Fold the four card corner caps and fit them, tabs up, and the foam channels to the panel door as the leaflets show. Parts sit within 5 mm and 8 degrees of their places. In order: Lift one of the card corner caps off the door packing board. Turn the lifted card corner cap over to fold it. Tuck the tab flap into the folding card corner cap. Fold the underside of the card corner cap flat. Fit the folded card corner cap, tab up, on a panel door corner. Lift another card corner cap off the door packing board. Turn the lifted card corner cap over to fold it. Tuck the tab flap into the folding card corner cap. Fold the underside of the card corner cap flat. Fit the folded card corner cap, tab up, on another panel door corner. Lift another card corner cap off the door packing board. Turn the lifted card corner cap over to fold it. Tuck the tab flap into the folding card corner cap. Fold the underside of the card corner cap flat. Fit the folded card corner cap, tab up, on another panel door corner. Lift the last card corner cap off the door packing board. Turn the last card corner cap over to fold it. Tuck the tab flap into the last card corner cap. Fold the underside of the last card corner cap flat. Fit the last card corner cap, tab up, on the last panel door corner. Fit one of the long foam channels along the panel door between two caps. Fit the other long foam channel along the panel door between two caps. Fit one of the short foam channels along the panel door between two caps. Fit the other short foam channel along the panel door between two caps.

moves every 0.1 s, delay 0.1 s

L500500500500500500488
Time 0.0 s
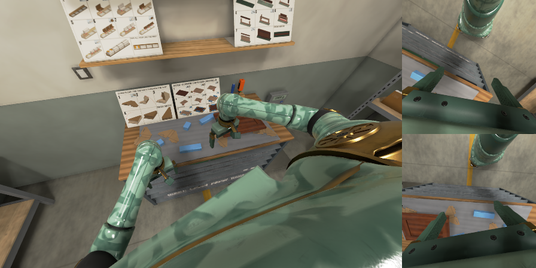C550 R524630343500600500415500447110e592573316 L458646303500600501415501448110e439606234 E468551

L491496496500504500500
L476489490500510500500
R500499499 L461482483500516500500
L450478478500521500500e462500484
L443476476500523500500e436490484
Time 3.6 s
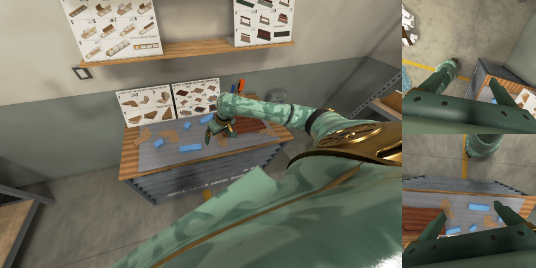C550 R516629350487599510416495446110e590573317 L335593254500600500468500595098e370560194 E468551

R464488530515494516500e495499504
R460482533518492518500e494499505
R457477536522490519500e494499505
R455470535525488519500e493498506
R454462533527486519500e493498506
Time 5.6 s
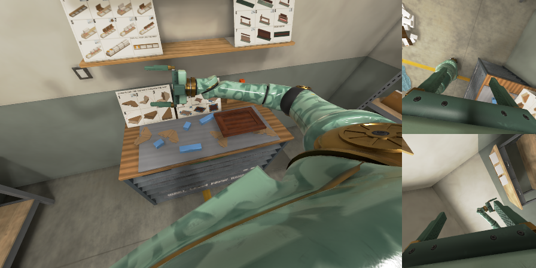C550 R453564350403492479497597476110e572564332 L335593254500600500467500595098e370560194 E468551

R505505478516485500500
R505505483512488500500
R505504488509491500500
R503503493505495500500
hold
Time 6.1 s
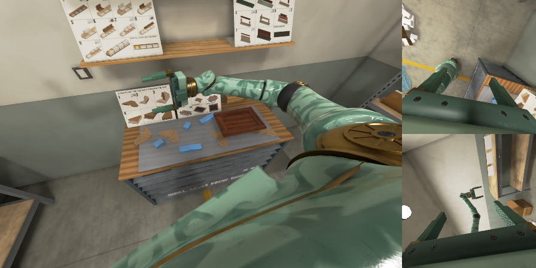C550 R455566341409499458500600499110e570562333 L335593254500600500467500595098e370560194 E468551

R501500499501499500500
hold
R500499499
R500499499
R500500499 L500501499
R501503500e500507499 L500503500e499501499
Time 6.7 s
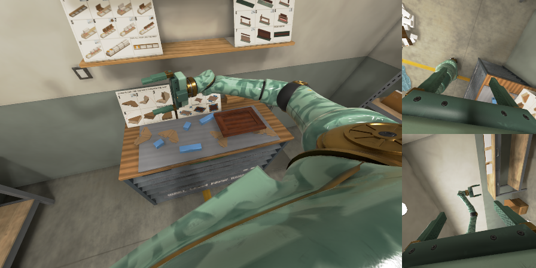C550 R455566341410500457500600500110e570561333 L335593254500600500468500595098e370560194 E468551

R500507500e500512499 L500507500e498502498
R500511500e500515499 L500511500e498505497
R500514499e500517499 L500513500e499508497
R501517499e500521499 L500517499e499512497
R500520499e500523499 L500520499e499516498
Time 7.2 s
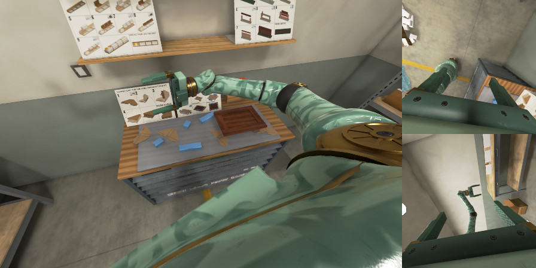C550 R455567341410500457500600500110e570564333 L335593254500600500467500595098e369558192 E468551

R500523500e500525499 L501523500e499519498
R500525500e500527499 L500525500e499520498
R501527500e500528498 L500527500e500521498
R501524500e500525499 L500524499e500520498
R500520500e500522500 L501520499e499519499
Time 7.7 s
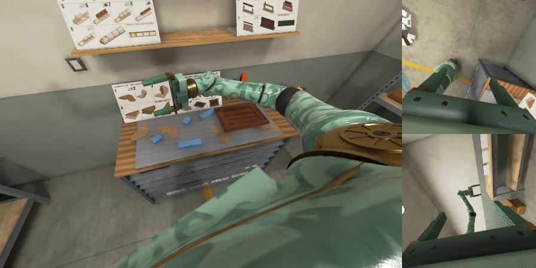C550 R456568340410500457500600500110e570566332 L335595254500600500468500595098e369557191 E468551

R500522500e500523500 L501521499e499520499
R500521500e500523500 L500521500e499519500
R500522500e500523500 L500521500e499519500
R500519499e501522500 L500519500e499519499
R501521499e501523500 L501521500e499520499
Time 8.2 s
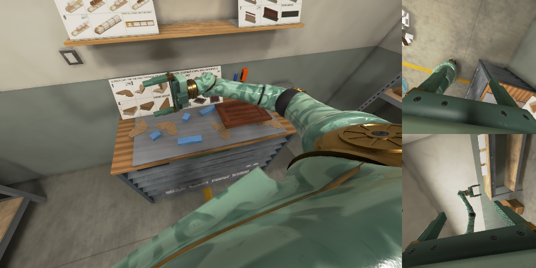C550 R456568340410500457500600500110e570567331 L336595253500600500467500595098e369556190 E468551

R501522500e501524500 L500522500e499520499
R500522500e500524500 L500522499e499521499
R500521500e500523501 L500521499e499520499
R500521500e500523501 L500521500e499520499
R501524500e500524500 L501523500e499521500
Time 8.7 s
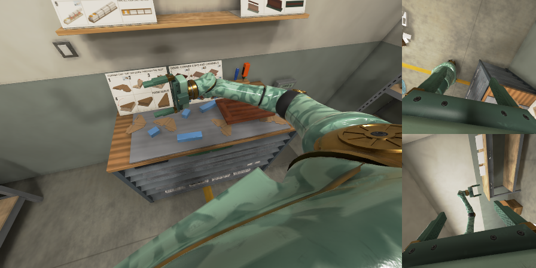C550 R456568339410500457500600500110e571568331 L336595252500600500467500595098e369555189 E468551

R500521500e500522500 L501521500e499520500
R500519500e500521501 L500520500e499518500
R500519499e501521501 L500520500e498518500
R501520499e501522501 L500520499e499519499
R501520500499500499500e501522501 L500519499e499519499
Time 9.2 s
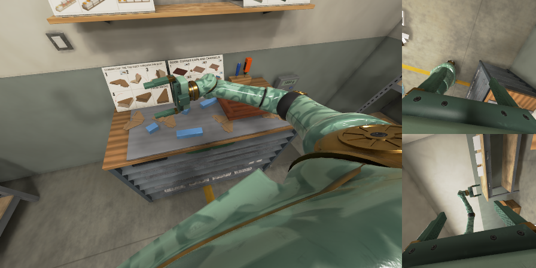C550 R457569338410500457500600500110e572568330 L337595251500600500468500595098e369553187 E468551

R500521500e500522501 L501520500e498519500
R500520500500500500500e500521502 L501520500e498518500
R500520500e501522502 L500520500e498519500
R500521500e501523502 L500521500e498520500
R500522499e501524501 L500522500e498521500
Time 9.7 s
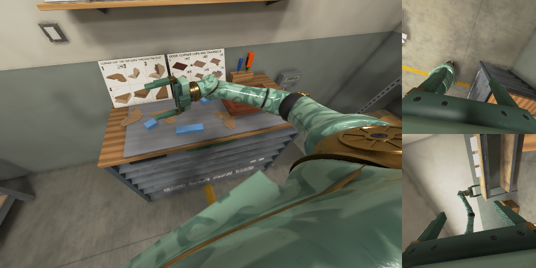C550 R458568336410500457500600500110e573569329 L338595249500600500468500595098e370553185 E468551

R500520500e501523501 L500521499e498520499
R501521500e501523502 L500521499e498519499
R501521500e501523502 L500521500e498519499
R500521499e501523502 L501521500e498520500
R500521500e501523502 L501521500e498519499
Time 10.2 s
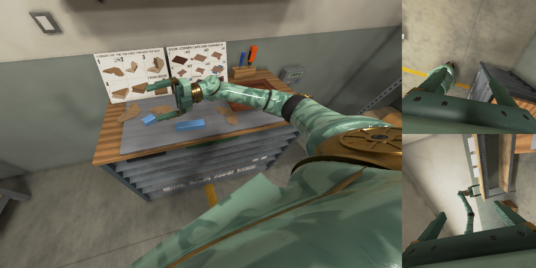C550 R460568334410500457500600500110e575570328 L339595247500600500468500595098e370552182 E468551

R500522500e501524502 L500522499e498520499
R500521500e501523502 L500521500e498519500
R500520499e501522502 L500520500e498518499
R501520499e501522502 L500520499e498517499
R501520499e501522502 L501519499e498518499
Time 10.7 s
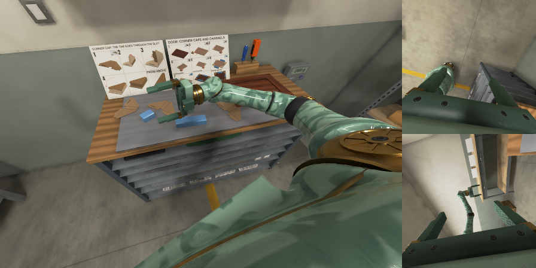C550 R461568331410500457500600500110e577571326 L341595244500600500467500595098e371551178 E468551

R500518500e501521503 L501518500e498517499
R500518500e501522503 L500518500e498517499
R501515500e502521503 L500516499e498516499
R501513499e502519503 L501513500e498514499
R501509499e501513502 L501509500e498510500
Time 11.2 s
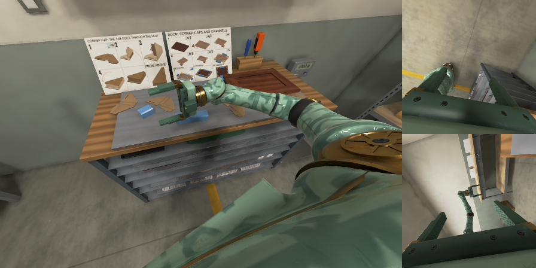C550 R463567328410500457500600500110e580570324 L343593240500600500468500595098e372548174 E468551

R500505499e500508501 L500505499e499506500
hold
hold
hold
hold
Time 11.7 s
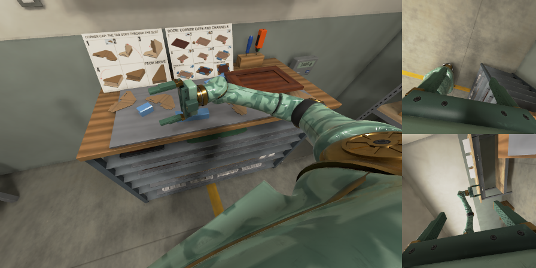C550 R464566326410500457500600500110e581569323 L344592239500600500467500595098e372547173 E468551

hold
E501500
E516498
E544494
E580489
E609485
E626482
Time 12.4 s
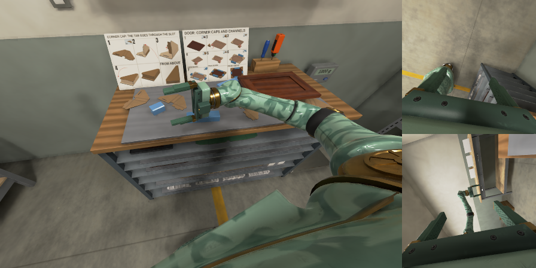C549 R484566331403500475500600500110e597570305 L349593269500600500487500599098e364548198 E479550

E623483
E603486
E568491
R500500499
hold
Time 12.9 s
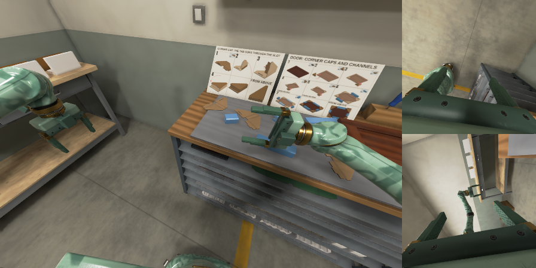C545 R539568322404500529500600500110e622572241 L391595339500600500540500592098e368549271 E510545

hold
hold
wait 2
L501500500
hold
L501500500
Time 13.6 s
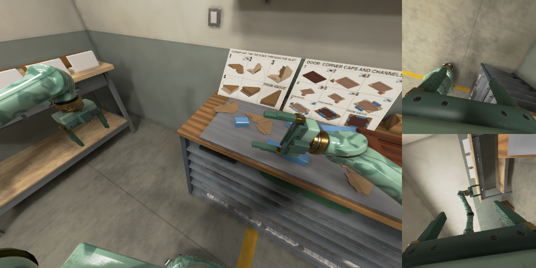C544 R541568321405500532500600500110e623572237 L395595342500600500543500591098e369549275 E512545

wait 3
B502499496
B505497490
L501500500 B508494483
B511491476
B514488469
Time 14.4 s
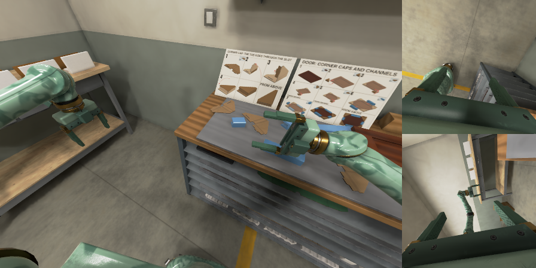C544 R541568321405500532500600500110e624572236 L395595342500600500543500591098e371550277 E512545

B517486463
B519484457
B521482452
B524481447
B526479442
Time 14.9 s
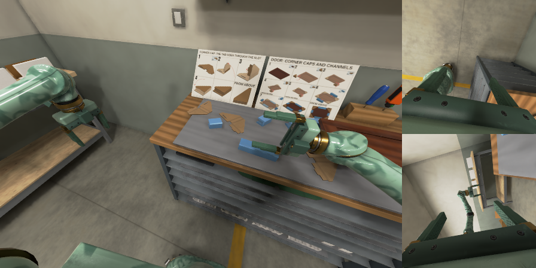C544 R541568321405500532500600500110e625572236 L395595342500600500543500590098e372550279 E512545

B527477439
B528476437
B528476437
B528476436
B529476436
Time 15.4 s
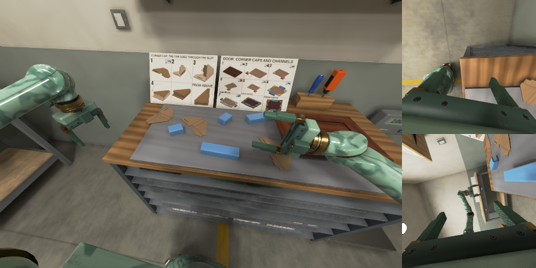C544 R541568321405500532500600500110e625572235 L395595342500600500543500590098e372550279 E512545

B529476436
B527477439
B526478441
B525480445
B523481449
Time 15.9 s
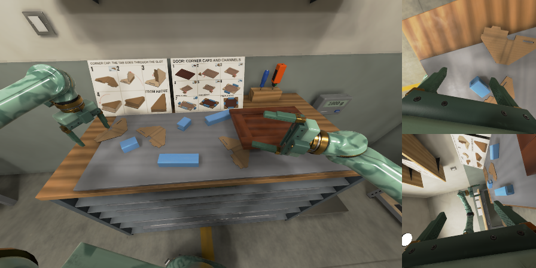C544 R541568321405500532500600500110e624572236 L395595342500600500543500590098e372550278 E512545

B520483455
B518486461
B515488466
B512490474
B509493481
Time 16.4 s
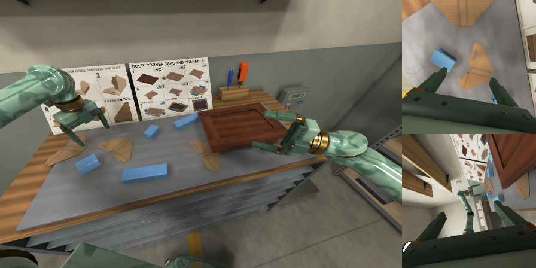C544 R541568321405500532500600499110e623572236 L395595342500600500543500590098e370550276 E512545

B506496487
hold
R499499499
hold
hold
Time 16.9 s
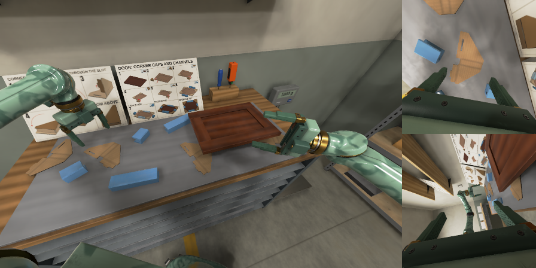C544 R541568321405500532500600500110e623572237 L395595342500600500543500591098e369550275 E512545

hold
L501513500
L501527501
L502539502
L502544502
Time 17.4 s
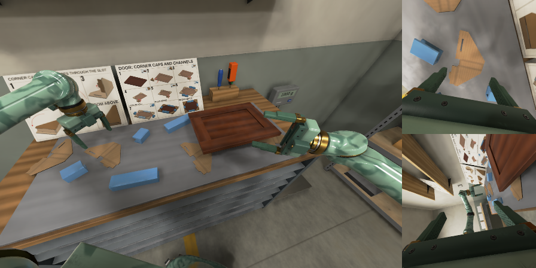C544 R541568321405500532500600500110e623572237 L396603342500600500543500590098e370553275 E512545

L502540501
L501531501
L500520500
L500513499
L500505500
